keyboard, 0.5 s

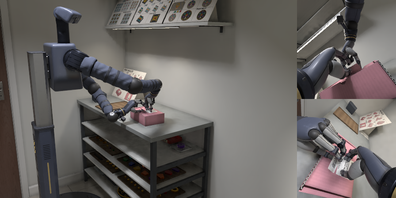R 5 522 1865, 5 100 3, -43 0 90, 36, tips 15 21 124, 23 71 125, 6 73 125, -10 40 66, -22 39 60. L -41 502 1836, 82 31 47, -27 95 -15, 21, tips 15 -27 125, 23 -64 126, 6 -64 125, -10 -40 66, -21 -39 60. Base. Camera 1457, 0 23 97, 100 0 0

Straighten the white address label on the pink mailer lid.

R> f4 index 1 0 0 L> d4 f1 w3 k7 j12 x3 thumb 0 -1 -1
